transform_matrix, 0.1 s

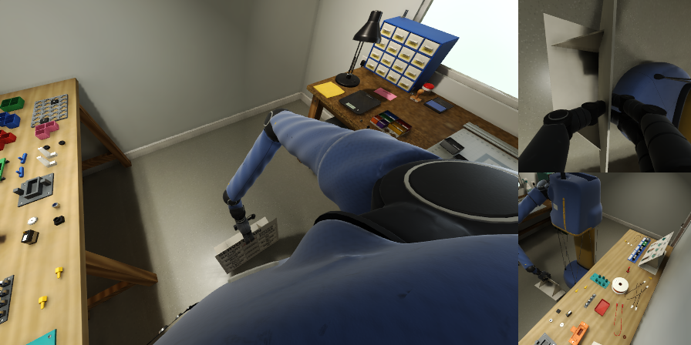R 452 -153 390, -32 -1 -95, -95 -1 32, 0, tips 0 -8 175, 15 11 177, -15 12 178. Base. Camera 120 -41 1561, 50 -29 -82, -50 -87 0
matrix: 0.010 -0.948 -0.318 0.452 -1.000 -0.006 -0.013 -0.153 0.010 0.318 -0.948 0.390; gripper: 0.000; thumb: 0.000 -0.008 0.175; index: 0.015 0.011 0.177; middle: -0.015 0.012 0.178
base: 0.000 0.000 0.000

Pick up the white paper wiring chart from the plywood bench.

matrix: 0.008 -0.953 -0.303 0.454 -1.000 -0.006 -0.009 -0.153 0.007 0.303 -0.953 0.329; thumb: 0.000 0.012 0.164; index: 0.015 -0.012 0.165; middle: -0.015 -0.009 0.168
